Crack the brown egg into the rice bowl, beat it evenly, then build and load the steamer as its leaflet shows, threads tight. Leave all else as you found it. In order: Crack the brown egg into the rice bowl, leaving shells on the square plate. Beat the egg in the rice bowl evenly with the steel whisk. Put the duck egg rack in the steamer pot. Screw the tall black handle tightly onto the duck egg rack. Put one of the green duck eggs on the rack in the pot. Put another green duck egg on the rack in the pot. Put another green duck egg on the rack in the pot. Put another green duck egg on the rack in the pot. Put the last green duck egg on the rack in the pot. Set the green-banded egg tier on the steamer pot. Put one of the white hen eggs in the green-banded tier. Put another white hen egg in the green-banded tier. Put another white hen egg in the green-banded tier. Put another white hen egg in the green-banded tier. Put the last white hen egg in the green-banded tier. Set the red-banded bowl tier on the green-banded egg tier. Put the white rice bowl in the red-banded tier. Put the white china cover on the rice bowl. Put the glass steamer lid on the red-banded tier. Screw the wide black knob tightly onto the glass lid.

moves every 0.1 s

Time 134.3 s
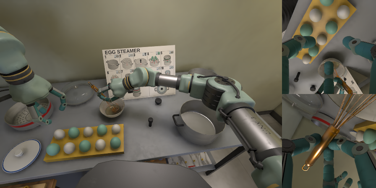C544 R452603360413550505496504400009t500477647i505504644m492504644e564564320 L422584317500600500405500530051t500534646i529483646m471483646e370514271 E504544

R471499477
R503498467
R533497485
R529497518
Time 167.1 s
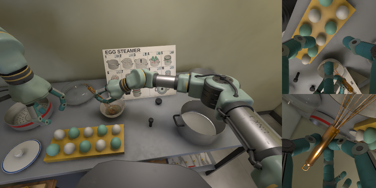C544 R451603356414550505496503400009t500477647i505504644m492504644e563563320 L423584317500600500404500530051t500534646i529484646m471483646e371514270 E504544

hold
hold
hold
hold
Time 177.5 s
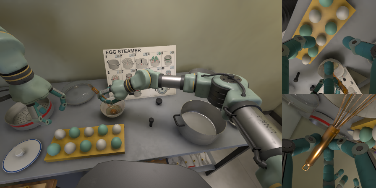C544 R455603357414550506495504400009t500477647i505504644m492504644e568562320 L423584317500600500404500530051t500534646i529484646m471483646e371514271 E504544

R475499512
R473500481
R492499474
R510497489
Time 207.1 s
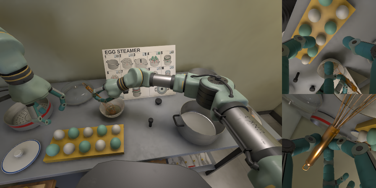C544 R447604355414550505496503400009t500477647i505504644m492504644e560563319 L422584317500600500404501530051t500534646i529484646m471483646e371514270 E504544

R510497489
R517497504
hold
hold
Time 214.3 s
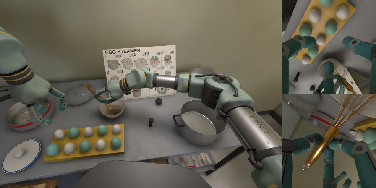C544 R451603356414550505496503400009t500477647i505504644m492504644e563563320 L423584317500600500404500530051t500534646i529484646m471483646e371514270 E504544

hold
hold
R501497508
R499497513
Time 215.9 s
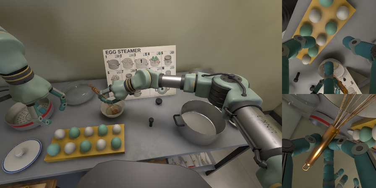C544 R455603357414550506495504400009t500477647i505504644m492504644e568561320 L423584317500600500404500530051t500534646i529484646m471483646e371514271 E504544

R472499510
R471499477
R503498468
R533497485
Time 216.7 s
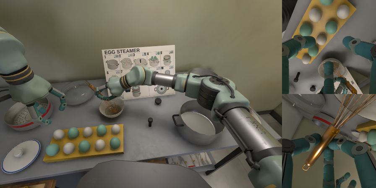C544 R449603359414550505496503400009t500477647i505504644m492504644e560564319 L422584317500600500405500530051t500534646i529484646m471483646e370514270 E504544

R503499467
R534497485
R529497518
R499498533
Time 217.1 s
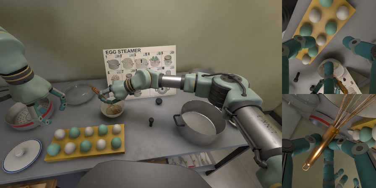C544 R455603357414550506495504400009t500477647i505504644m492504644e568561320 L423584317500600500404500530051t500534646i529483646m471483646e371514271 E504544

R472499510
R471500477
R502499467
R533497485
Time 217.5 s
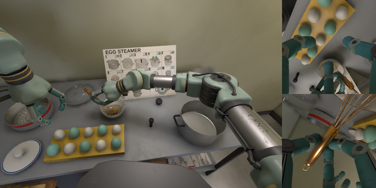C544 R450603352414550505496504400009t500477647i505504644m492504644e563561320 L423584317501600500404501530051t500534646i529484646m471483646e372514270 E504544

R529497518
R499497532
R473499510
R471500477
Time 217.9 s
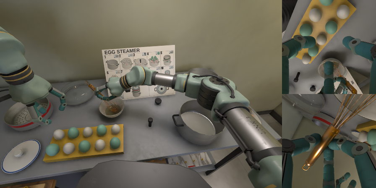C544 R449603359414550505496503400009t500477647i505504644m492504644e560564319 L422584317500600500405500530051t500534646i529484646m471483646e370514270 E504544

R503499468
R533497485
R529497517
R499498532
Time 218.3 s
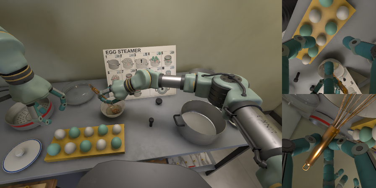C544 R455603357414550506495504400009t500477647i505504644m492504644e568561320 L423584317500600500404500530051t500534646i529484646m471483646e371514271 E504544

R472499510
R471500477
R502499467
R533497485
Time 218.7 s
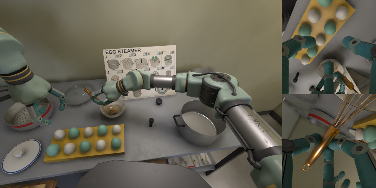C544 R448603352414550505496503400009t500477647i505504644m492504644e562561320 L423584317501600500404501530051t500534646i529484646m471483646e371514270 E504544

R529497518
R500497533
R475499512
R473500481
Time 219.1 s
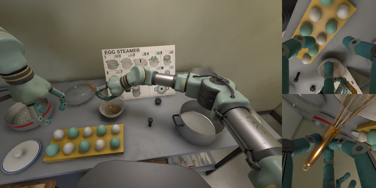C544 R449603359413550505496503400009t500477647i505504644m492504644e560564319 L422584317500600500405500530051t500534646i529484646m471483646e370514270 E504544

R492499474
R510497489
R517497504
hold
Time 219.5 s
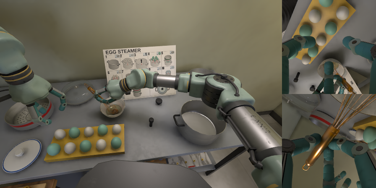C544 R451603356414550506496504400009t500477647i505504644m492504644e564562320 L423584317500600500404500530051t500534646i529484646m471483646e371514271 E504544

R504499501
hold
hold
hold
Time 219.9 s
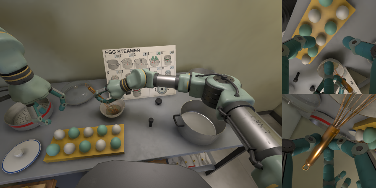C544 R451603355414550505496503400009t500477647i505504644m492504644e564562320 L423584317500600500404500530051t500534646i529484646m471483646e371514270 E504544

hold
R500498509
R497498515
R489499499
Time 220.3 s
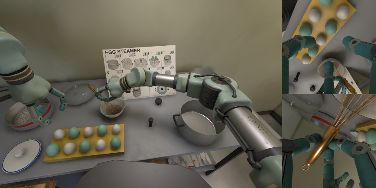C544 R450603359414550505496503400009t500477647i505504644m492504644e562563320 L423584317500600500404500530051t500534646i529484646m471483646e371514270 E504544

R486499475
R508498472
R533497489
R527498520
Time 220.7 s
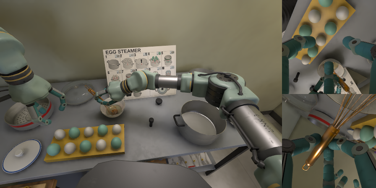C544 R454603353414550506496504400009t500477647i505504644m492504644e567560320 L423584317501600500404501530051t500534646i529484646m471483646e371514271 E504544

R497498532
R472499510
R472499476
R503499467
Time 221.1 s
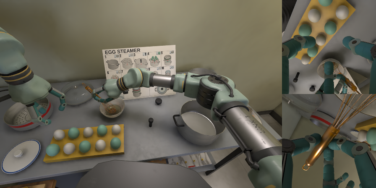C544 R447603354414550505496503400009t500477647i505504644m492504644e560563319 L422584317500600500404501530051t500534646i529484646m471483646e371514270 E504544

R533497485
R528498518
R499498533
R472499510
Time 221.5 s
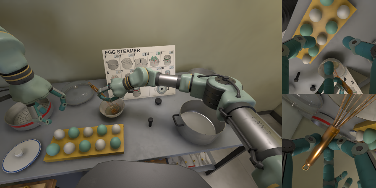C544 R452603360413550505496503400009t500477647i505504644m492504644e564563320 L422584317500600500405500530051t500534646i529484646m471483646e370514271 E504544

R471499477
R503499467
R534497485
R529498518
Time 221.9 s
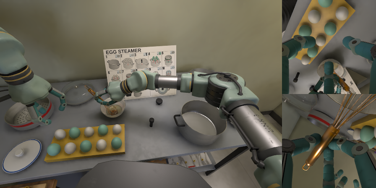C544 R455603353414550506496504400009t500477647i505504644m492504644e567560320 L423584317501600500404501530051t500534646i529484646m471483646e372514271 E504544

R499497533
R472499510
R471499477
R503499467
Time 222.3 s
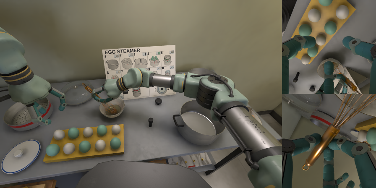C544 R447603356414550505496503400009t500477647i505504644m492504644e559563319 L422584317500600500404500530051t500534646i529484646m471483646e370514270 E504544

R533497485
R529498518
R499498532
R473499510
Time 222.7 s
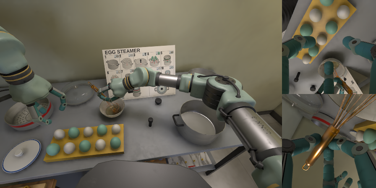C544 R452603360413550505496503400009t500477647i505504644m492504644e564563320 L422584317500600500405500530051t500534646i529483646m471483646e370514271 E504544

R471499477
R502499467
R533497485
R529498517
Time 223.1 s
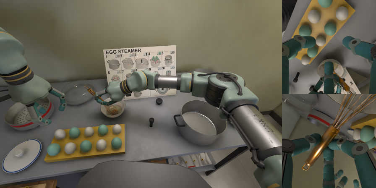C544 R452603352414551506496504400009t500477647i505504644m492504644e567560320 L423584317501600500404501530051t500534646i529484646m471483646e372514270 E504544

R499498533
R472499510
R471499477
R503499467
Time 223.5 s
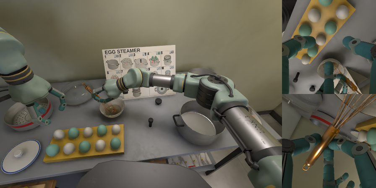C544 R447603354414550505496503400009t500477647i505504644m492504644e560563319 L422584317500600500404501530051t500534646i529484646m471483646e371514270 E504544

R534497485
R529498518
R499497532
R472499510
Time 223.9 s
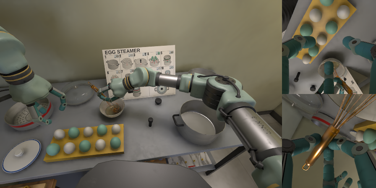C544 R452603360413550505496503400009t500477647i505504644m492504644e564563320 L422584317500600500405500530051t500534646i529483646m471483646e370514271 E504544

R471499477
R502499467
R533497485
R529498518
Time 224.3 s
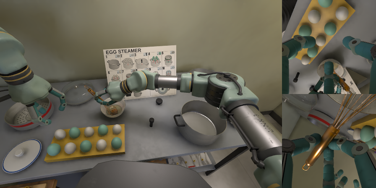C544 R454603353414550506496504400009t500477647i505504644m492504644e567560320 L423584317501600500404501530051t500534646i529484646m471483646e372514270 E504544

R500498533
R475499512
R473499481
R492499474
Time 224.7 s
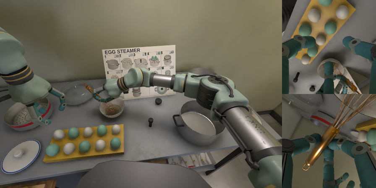C544 R447603355414550505496503400009t500477647i505504644m492504644e560563319 L422584317500600500404501530051t500534646i529484646m471483646e371514270 E504544

R510497489
R517498504
R511498504
hold
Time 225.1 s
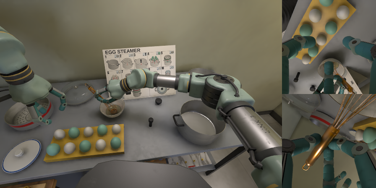C544 R451603356414550505496503400009t500477647i505504644m492504644e563562320 L423584317500600500404500530051t500534646i529484646m471483646e371514271 E504544

hold
hold
hold
hold
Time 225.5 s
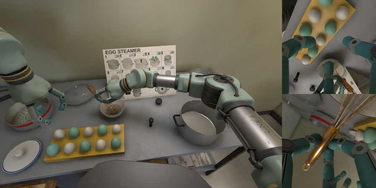C544 R451603356414550505496503400009t500477647i505504644m492504644e564562320 L423584317500600500404500530051t500534646i529484646m471483646e371514270 E504544

R501498509
R498498514
R489499498
R486499475
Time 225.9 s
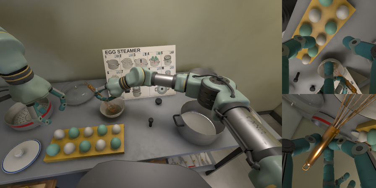C544 R449603357414550505496503400009t500477647i505504644m492504644e561563320 L423584317500600500404500530051t500534646i529484646m471483646e371514270 E504544

R507498472
R533497490
R526498520
R497498533
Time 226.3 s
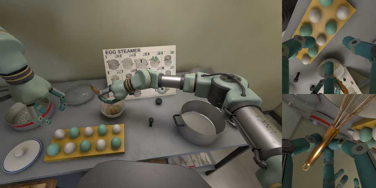C544 R455603355414550506495504400009t500477647i505504644m492504644e569561320 L423584317500600500404500530051t500534646i529484646m471483646e371514271 E504544

R472499509
R472499476
R504499467
R534497485
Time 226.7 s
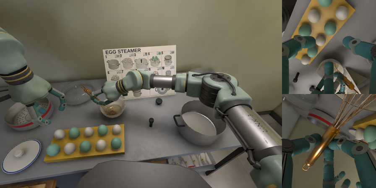C544 R450603352414550505496504400009t500477647i505504644m492504644e562561320 L423584317501600500404501530051t500534646i529484646m471483646e372514270 E504544

R529498518
R498498532
R472500510
R471500477
